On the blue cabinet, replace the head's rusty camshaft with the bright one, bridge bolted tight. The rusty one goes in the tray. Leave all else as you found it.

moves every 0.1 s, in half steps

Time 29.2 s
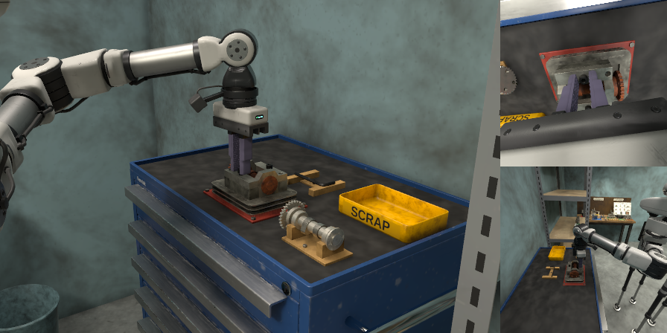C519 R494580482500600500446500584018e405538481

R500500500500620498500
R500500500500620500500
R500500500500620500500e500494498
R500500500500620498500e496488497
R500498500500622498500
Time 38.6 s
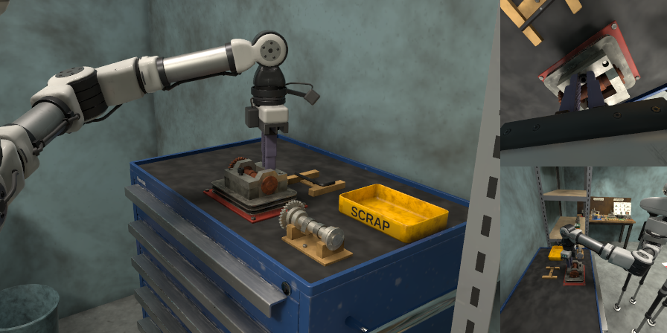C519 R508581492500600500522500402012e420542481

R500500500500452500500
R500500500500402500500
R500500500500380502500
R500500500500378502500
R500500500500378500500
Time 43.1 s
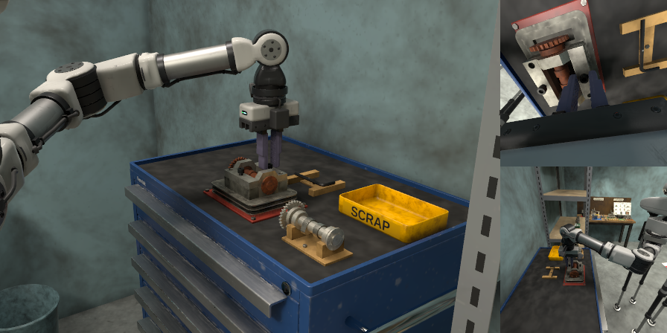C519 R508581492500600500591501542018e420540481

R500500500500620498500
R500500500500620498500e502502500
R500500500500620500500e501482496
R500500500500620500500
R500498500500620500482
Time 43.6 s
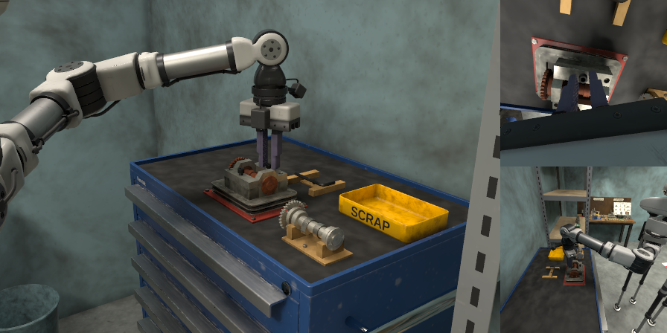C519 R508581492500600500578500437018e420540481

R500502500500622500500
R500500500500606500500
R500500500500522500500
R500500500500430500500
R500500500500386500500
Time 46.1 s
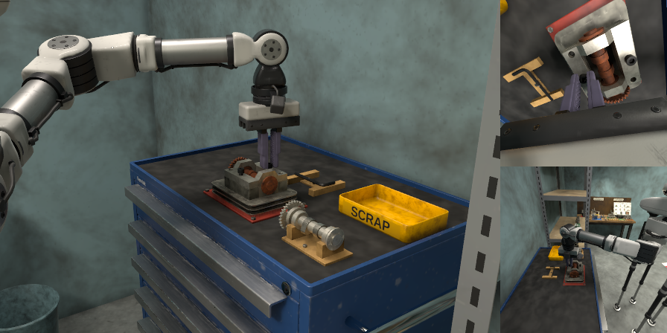C519 R508581492500600500407500464012e419528477

R498498498500378502500e502500500
R498498498500378502500
R500498498498388500510
R500498498498430500506
R500498500500474502500
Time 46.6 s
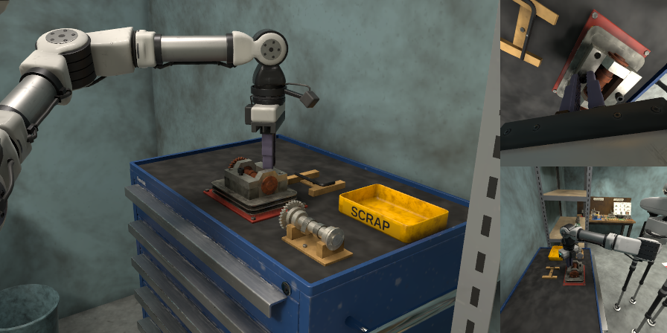C519 R508581492500600500479500402012e419526476

hold
hold
hold
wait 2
R500500500500548500500e501518506
R500500500498598498500
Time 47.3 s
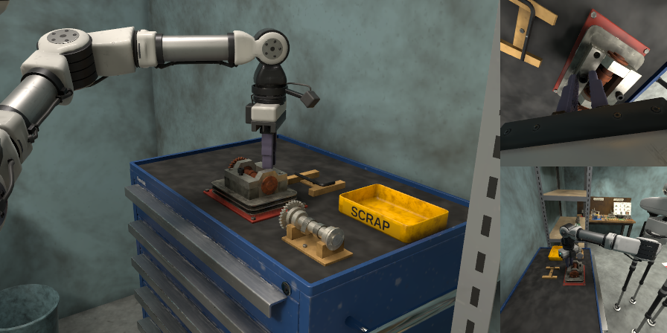C519 R508581492499600500466500406018e420527477

R500502500498618498500
R500500500500620500500
R500500498502620500500
R500502498500620500500
R500502500500620498500
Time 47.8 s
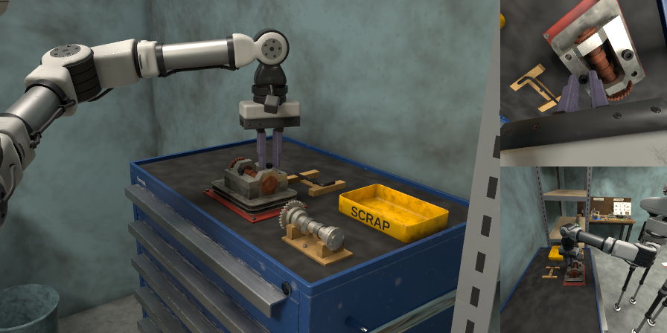C519 R508581492499600500401499488018e420533479

R500500502500620498500
R500500500500620500500
R500500500500620500500
R500500500500620498500
R500500500500618498500
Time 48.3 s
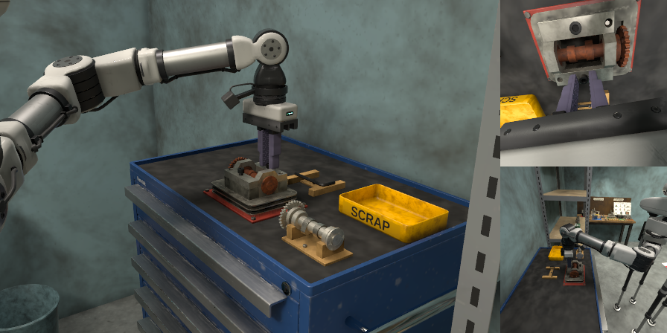C519 R508581492500600500446500584018e420538480

R500500500500618500500
R500500500500620500500
R500500500500620500500
R500500500500620500500e498492498
R500500500500620500500
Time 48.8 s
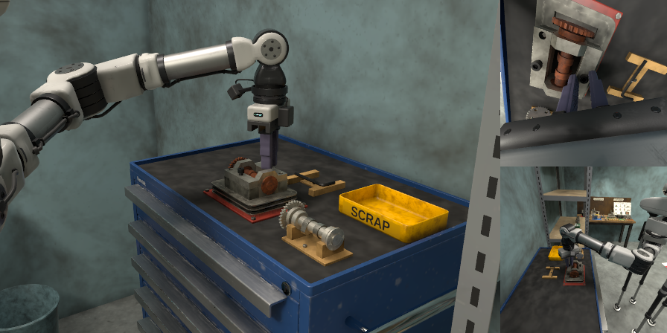C519 R508581492500600500541500591018e420540481

R500500500500620498500
R500502500500620498500
R500500502500620500500e502502500
R500498500500620500500e498488498
R500500498500618500500
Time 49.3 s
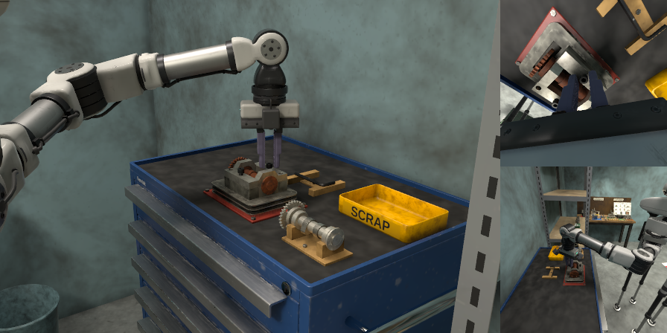C519 R508581492500600500600500492018e420540481

R500500500500618500500
R500500500500620500482
R500500500500620498500
R500500500500604500500
R500500500500520500500
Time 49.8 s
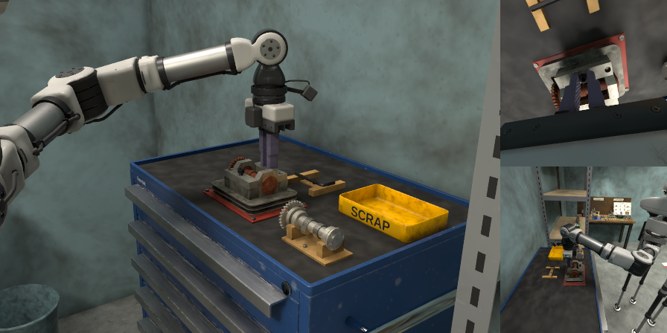C519 R508581492500600500542500409012e421543481

R500500500500432500500
R500500500500388500500
R500500500500378500500
R500500500500378502500
R500500500500380502500
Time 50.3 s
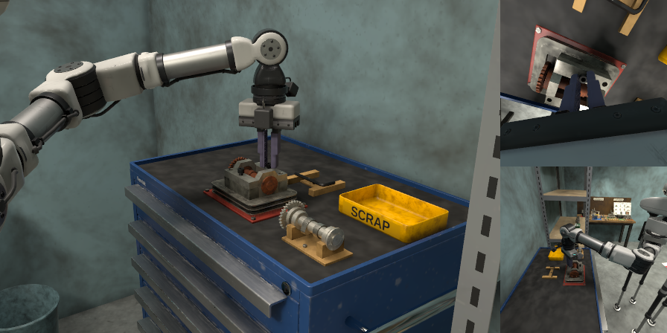C519 R508581492500600500597500476012e420540481

R500500500500380500500
R500500500500378500500
R498500502500378502500
R498500502500380502500
R498500500500380502500
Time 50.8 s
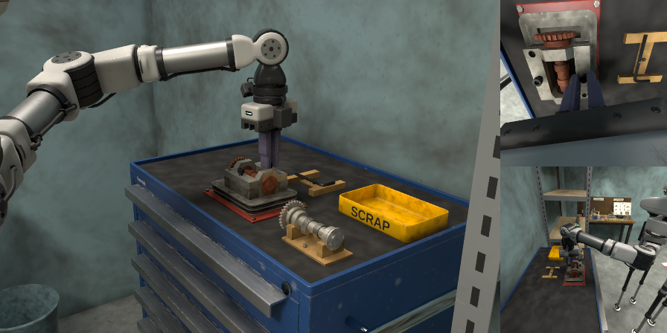C519 R509581492500600500564500577012e420535479

R498500500500378502500
R498500500500378502500
R496500499498378502500
R496500499498380502500
R496500499500380502500
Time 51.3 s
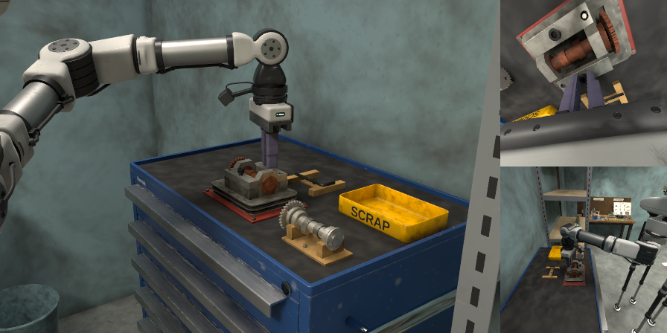C519 R509581492501600500458500591012e419529478

R496500499500380502500e500494498
R496500497498378502500
R498500498498378502500e503492496
R498500498498380502500e502504500
R498500498500380502500
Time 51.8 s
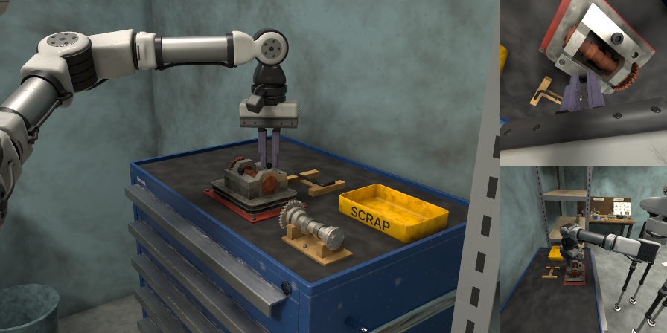C519 R508581492500600500400500502012e419528477

R498500498500380502500e502500500
R498500498500380502500e501508504
R498500498498378502510
R500500498498378502506
R500500498500396502500
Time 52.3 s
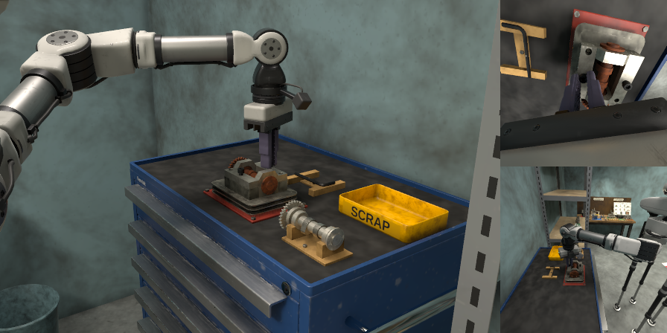C519 R508581492500600500455500411013e419526476

R500500498500480500500
R500498500500568500500
R500500502500612500500
R500500500500620500500
R500500500500620500500
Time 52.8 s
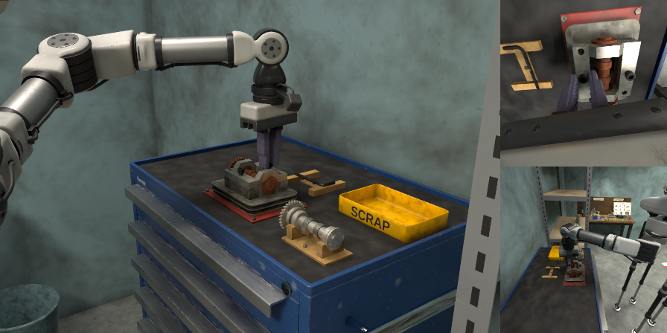C519 R508581492500600500419500442018e419528477

R500500500500622500500
R500500500500622500500
R500500500500622500500e500530508
R500500500500620500500
R500502500500620500500
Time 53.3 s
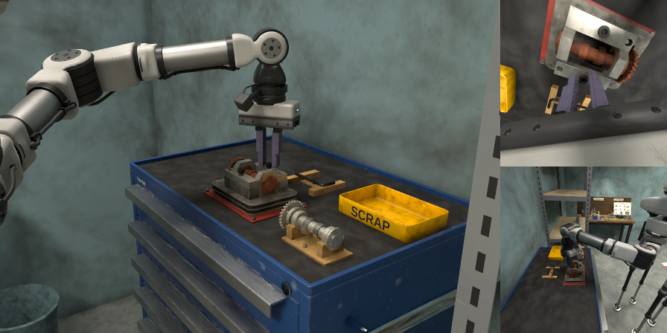C519 R508580492500600500412500548018e420535479

R500500500500622500500
R500500500500622498500
R500500500498620498500
R500500500500620500500
R500500500500620500500
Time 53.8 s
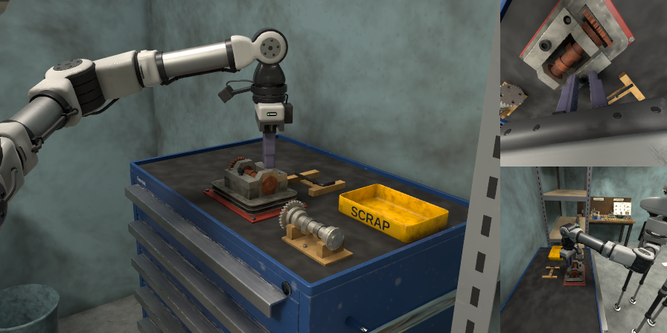C519 R508580492500600500506500600018e420539480

R500502498500622500500
R500500500500622500500e498492498
R500500500500620500500
R500498502500620498500
R500502500500622498500
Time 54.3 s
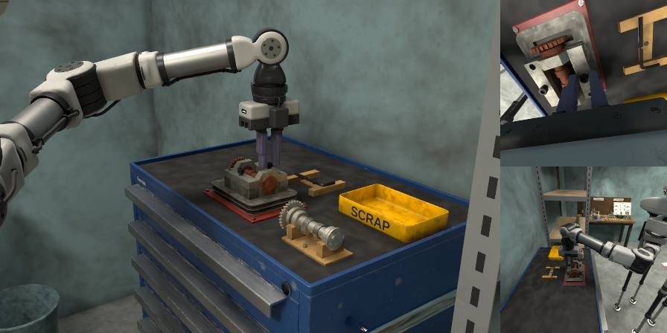C519 R508580492500600500588500548018e420540481

R500500500500622500500
R500500500500620500500e500488498
R500500500500620500500
R498500500500620500500
R500500500500622500500
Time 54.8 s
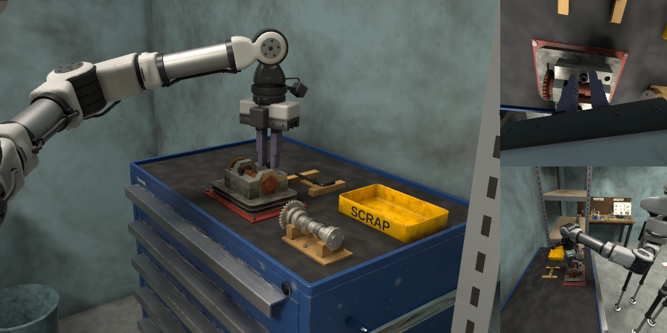C519 R508581492500600500574500433018e420541481

R502500500500614500482
R500500500500572500500
R500500500
hold
hold
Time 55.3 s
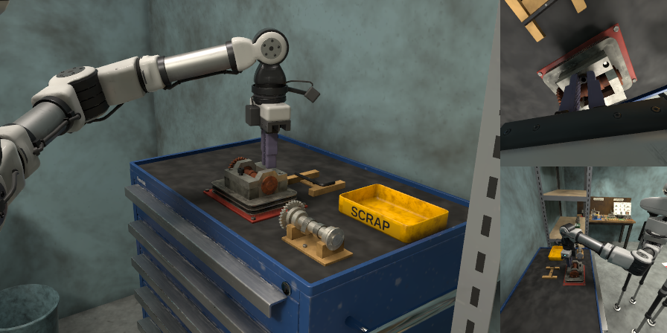C519 R508581492499600500529500404012e421542481

hold
hold
hold
R500500500500452500500
R500500500500402500500
R500500500500382500500
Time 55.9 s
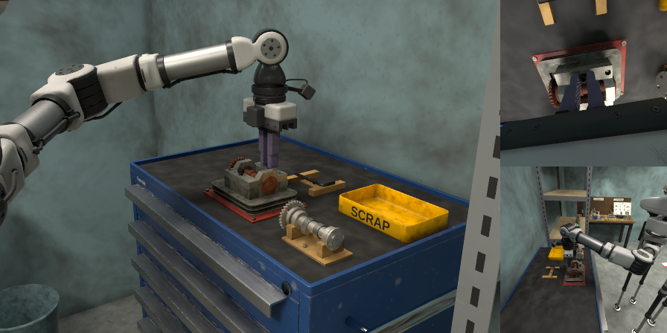C519 R508581492500600500569500427012e421541481

R500500500500380500500
R500500500500380500500
R500500500500380502500
R500500500500380502500
R500500500500380502500
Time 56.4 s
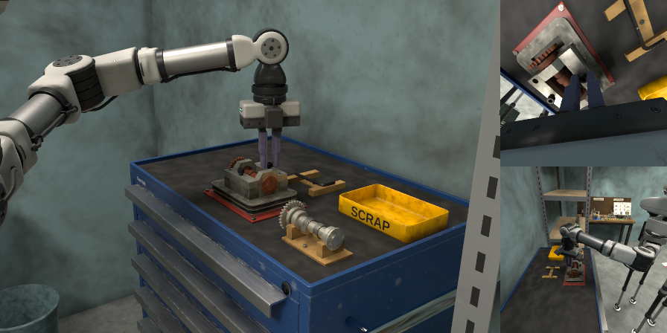C519 R508580492500600500596500530012e420537480

R498500500500380500500
R498500500500380500500e495474493
R498500500500380502500
R498500500500378502500
R498500500500378502500
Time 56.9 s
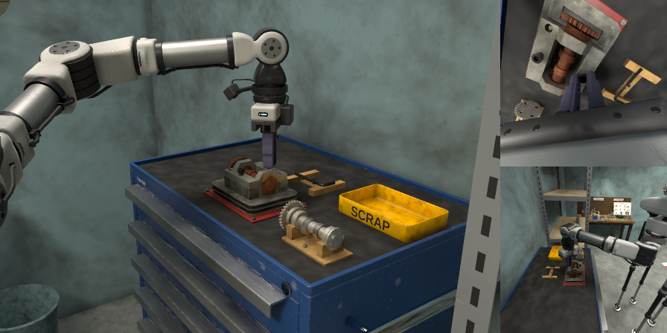C519 R509580492500600500515500599012e419531478

R498500500498380502500
R498500500498380502500
R498500500500380502500e498500500
R498500500500380502500
R498500498500380502500e500494498
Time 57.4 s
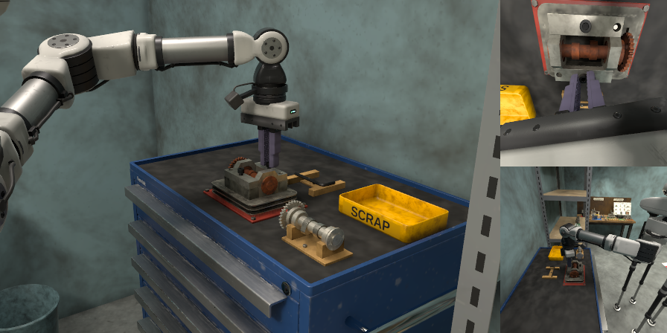C519 R509580492500600500418500557012e419528477

R498500498500380502500e500502500
R498500498500380502500
R498500498500380502500e500502500
R498500498500380502500e500506502
R498500498498382502500
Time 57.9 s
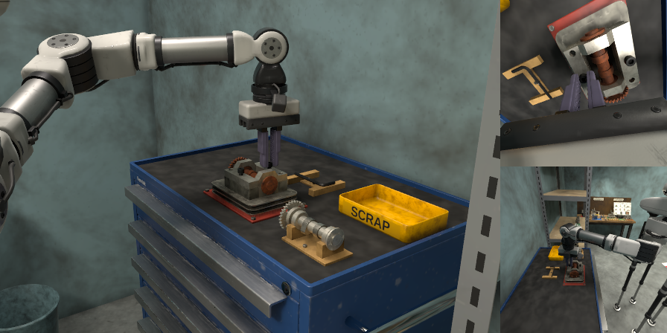C519 R508580492500600500413500451012e419528477

R498500498498382502510e500502500
R500500498500380502506e502502500
R500500498500396502500
R500500498500478500500
R500498500500568500500
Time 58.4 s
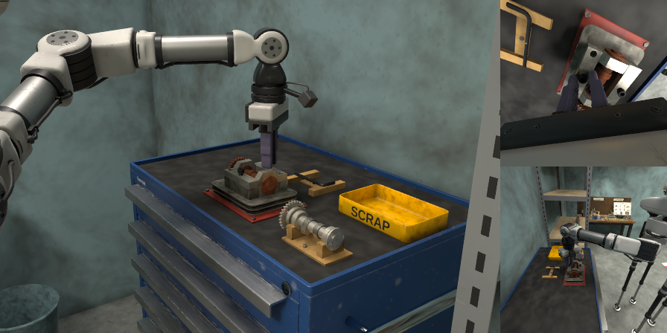C519 R508580491500600500458500409018e419526477

R500500502498612500500
R500500500498622500500
R500500498500622500500
R500500498502620500500
R500500500500620498500
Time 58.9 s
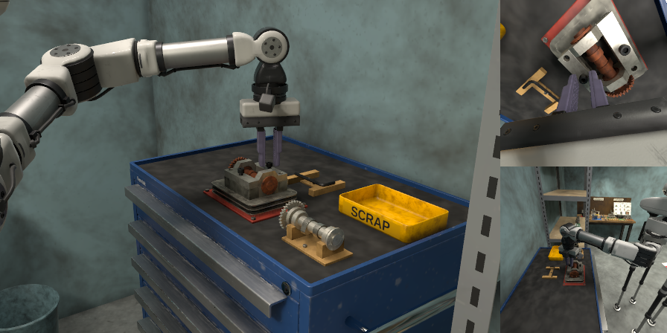C519 R508580492500600500400500498018e420532479

R500502500500622498500
R500500502500622500500e503526507
R500500500500620500500
R500500500500620500500
R500500500500622500500
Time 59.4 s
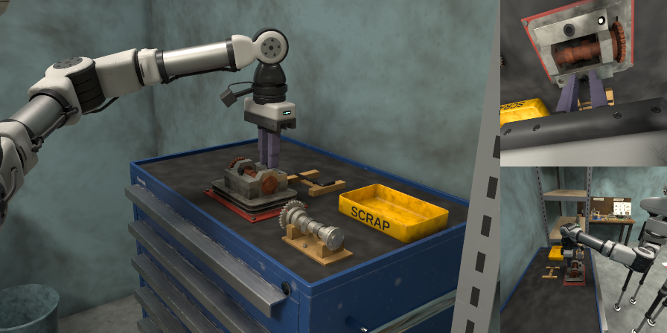C519 R508580492499600500455500589018e420538480

R500500500500622500500
R500502500500620498500
R500500500500620498500e500496500
R500500500500620500500
R500498500500622500500
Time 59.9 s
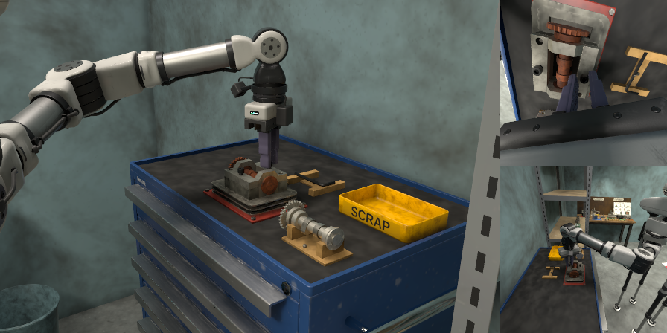C519 R508580492500600500561500579018e420539480

R500500500500622500500
R500500502500620500500e500502500
R500502500500620500500e496486497
R500500500500622500500
R500498500500622500500
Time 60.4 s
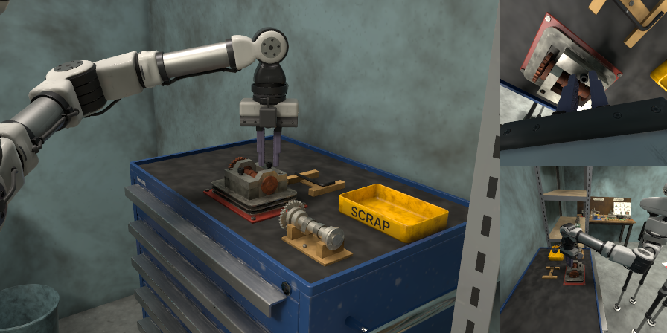C519 R508580492500600500598500479018e420539481

R500500500500620500500
R500500500500620500482
R500502498500622500500
R500502500500606500500
R500500500500522500500
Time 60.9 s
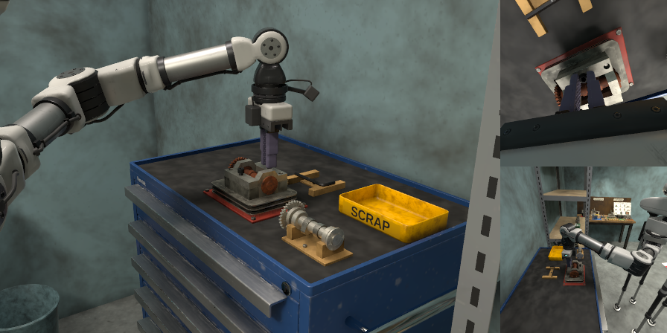C519 R508580492499600500536500407012e421543481

R500500500500430500500
R500500500500386500500
R500500500500380500500
R500500500500380500500
R500500500500378500500
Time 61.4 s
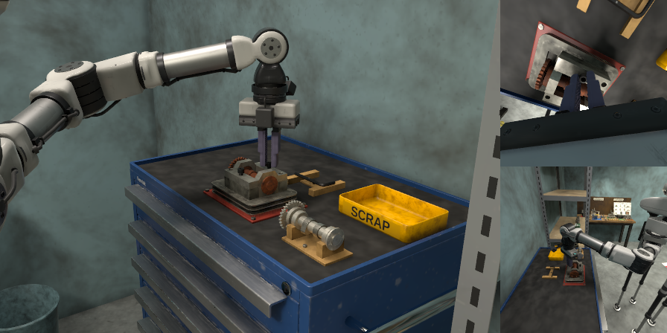C519 R508580492500600500598500482012e420540481

R500500500500378500500
R500500502500380500500
R498500502500380500500
R498500502500378502500
R498500500500378502500
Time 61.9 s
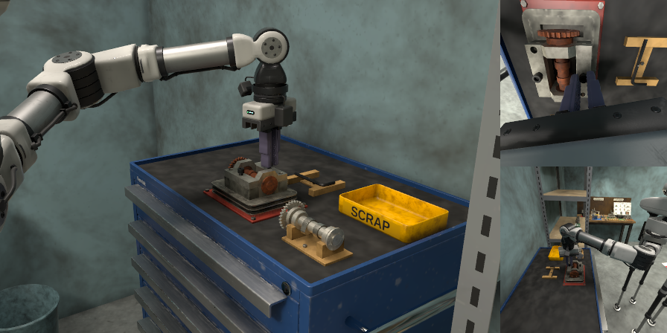C519 R509580492500600500558500581012e420535480

R498500500500378500500
R498500500500380502500
R496500499500380502500
R496500499500378502500
R496500499500378502500
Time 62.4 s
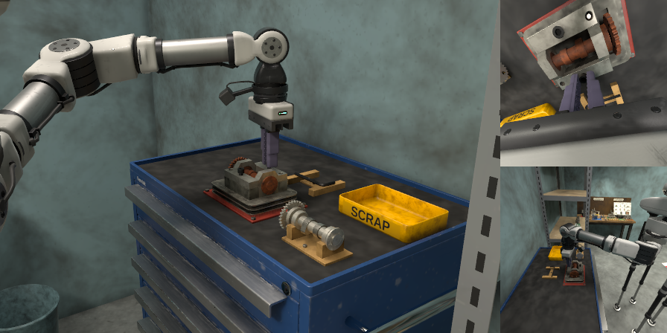C519 R509580492500600500452500587012e419530478

R496500499498380502500
R496500497498380502500e500496498
R496500497500380502500
R498500498500380502500e500506502
R498500498500378502500e502506502
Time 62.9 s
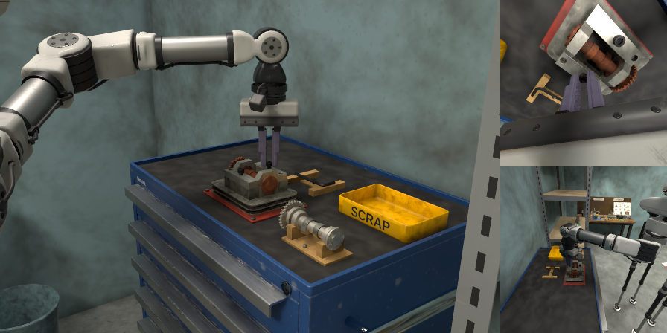C519 R508580492500600500400500495012e419527477

R498500498498378502500
R498500498500380502500e500502500
R500500498500380502500
R500502498500380500500
R500500498500388500500e499482494
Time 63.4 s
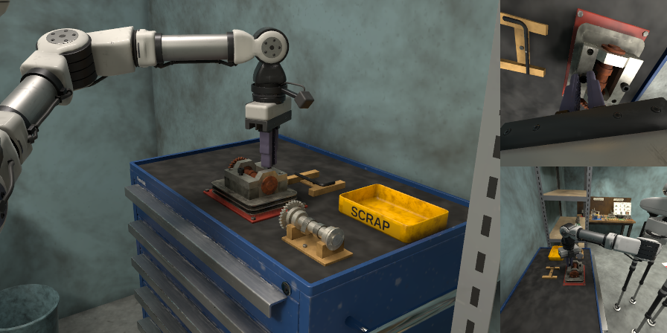C519 R508580492500600500461500408012e419526476

R500498500500428500500
R500494500
R500494500500496500500
hold
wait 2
R500504500
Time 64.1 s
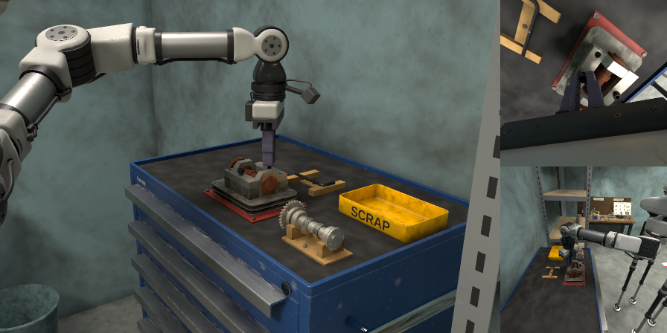C519 R508579492500600500481500402012e419524476

R500506500500500500510
hold
hold
hold
hold
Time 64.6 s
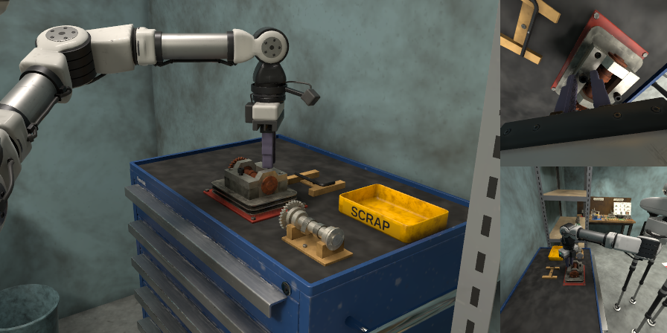C519 R508580492500600500481500402022e419525476

hold
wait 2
R500500500500512500500
R500498500500528500500
R500494500500546500500
R500490500500564500500
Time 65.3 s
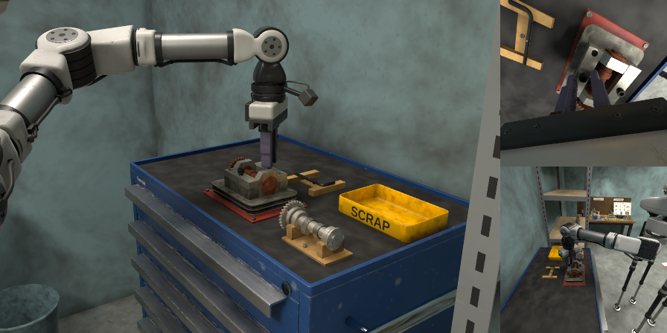C519 R508580492500600500463500407022e419525476

R500488500500582500500
R498488498500596500540
R496490497500604500540
R495492495500606500540
R493494495500608500540
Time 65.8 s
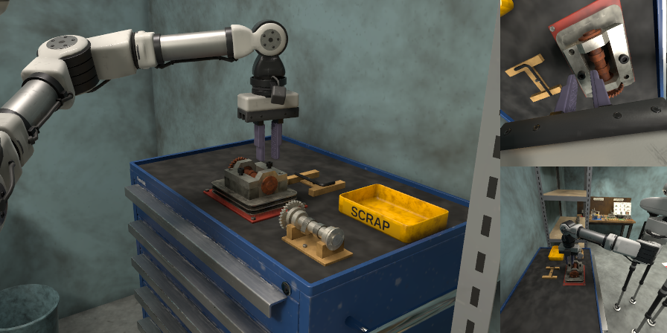C519 R508577491500600500405500470024e419529478

R489496494500608500540
R487496493500608498540
R487498491500608498540
R487498491500608500536
R489498492500606500500e495522507
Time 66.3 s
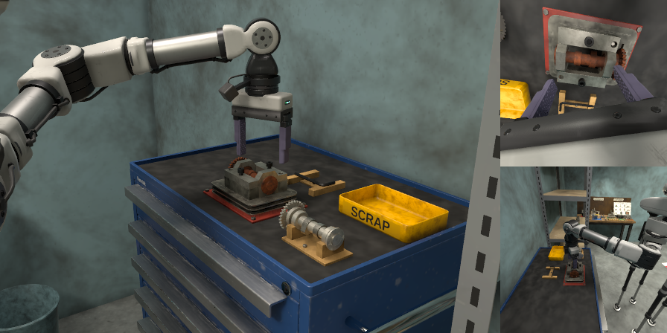C519 R504576489500600500423500564096e416533479

R489498492500606500500e495524507
R487498491500608500500
R489500494500608500500e489502502
R491502494500606500500e492490498
R495506497500606500500e494502501
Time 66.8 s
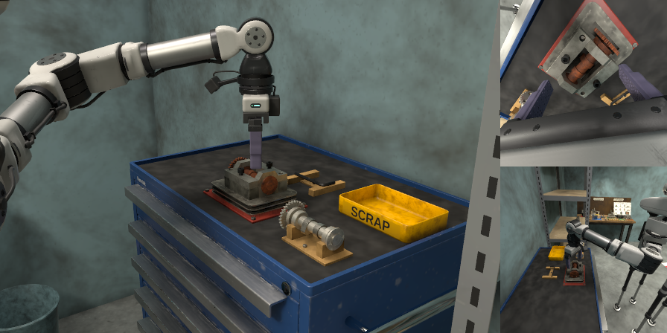C519 R502575487500600500512500599104e413536480

R496510497500606500500
R500512500500596500500e502508502
R500514500500580500500e498490498
R500518500500556500500e496496499
R500524500500534500500e495512503
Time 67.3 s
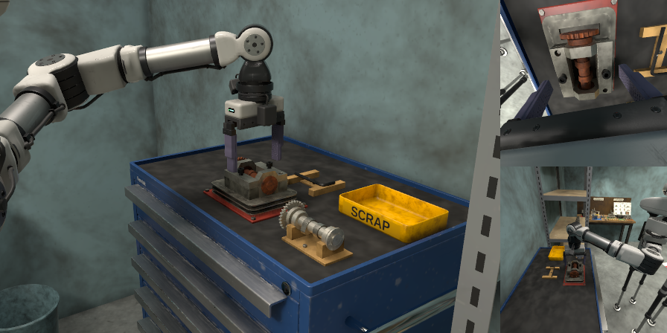C519 R501579487500600500579500561104e413537481

R500530500498516500500e497514504
R500530500498506500460e495514503
R500520500500500500460e498508502
R500508500500500500460e498506502
hold
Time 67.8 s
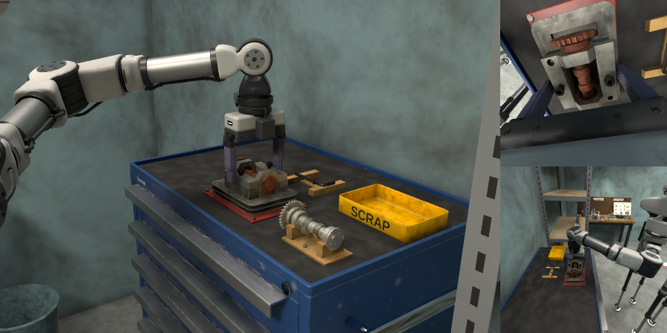C519 R501585487500600499584500555091e412540481

R500498500500500500460
R498498500500500500490
R500498500500500500490
R500498500500500500490
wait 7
R498496500
R500492500
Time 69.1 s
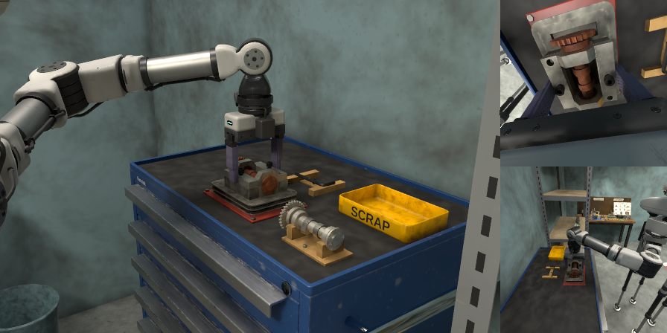C519 R501585487500600499584500555089e412540481

R500490500
R500490500
R500490500
R500490500
R500492498
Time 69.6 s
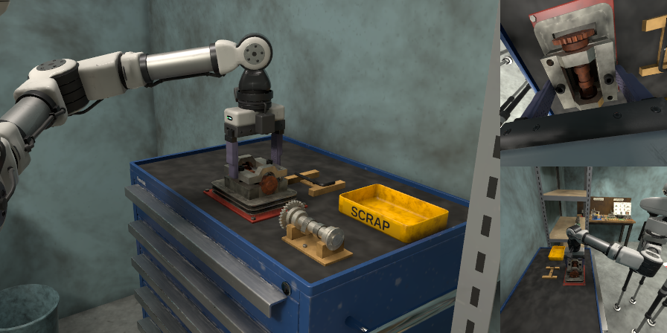C519 R501582487500600499584500555089e412539481

hold
hold
hold
R497484504
R492468511
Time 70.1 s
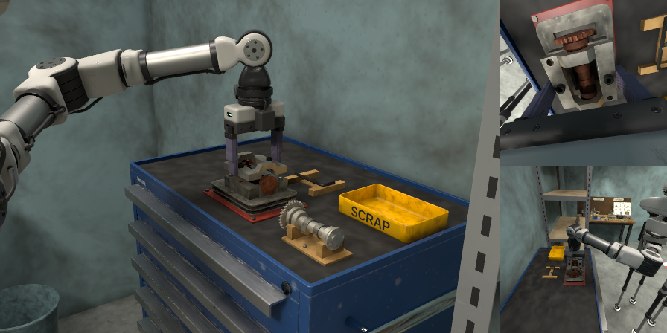C519 R501580487500600499584501555089e412538481

R477464532
R462470556
R451482574
R445494583
R444500587
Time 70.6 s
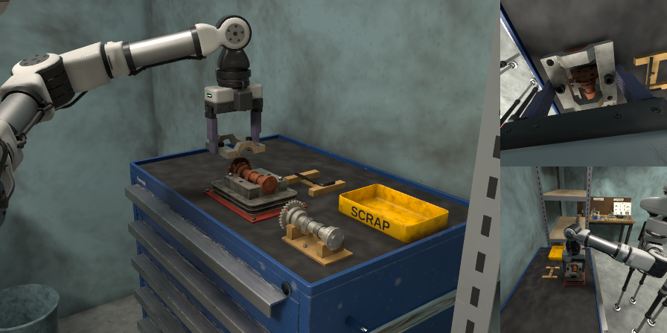C519 R489575505500600499584501555089e406536481

R445504585
R448520577
R454542566
R471568541
R489580516
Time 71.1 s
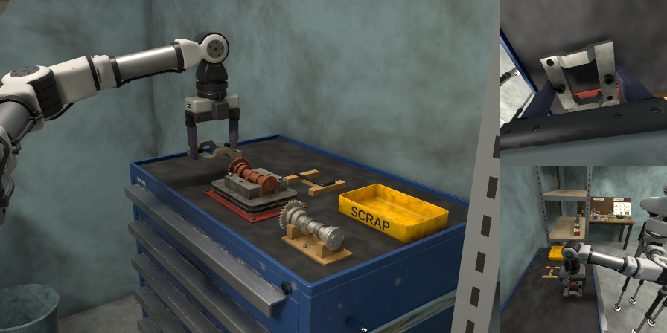C519 R479586521500600499584501555089e399542482

R500570502
R500550500
R500532498
R500520498
R500510500
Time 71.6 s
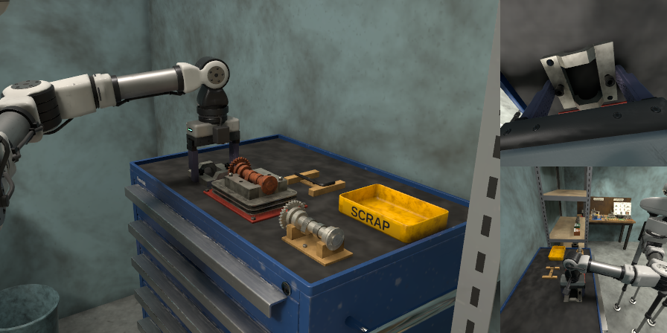C519 R479597521500600499584501555089e398548482

hold
hold
R500502500500502500515
hold
hold
hold
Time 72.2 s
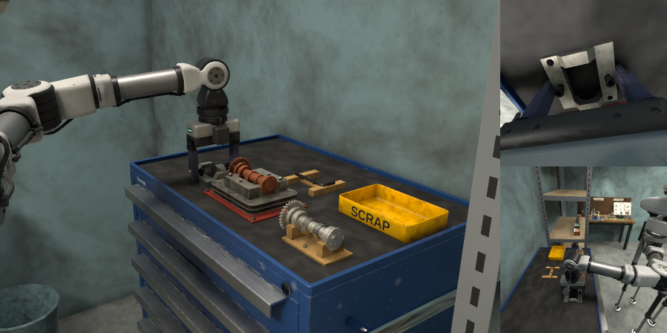C519 R479597521500600499584501554093e398549482

hold
hold
hold
hold
R500484500
R500464500500498500460
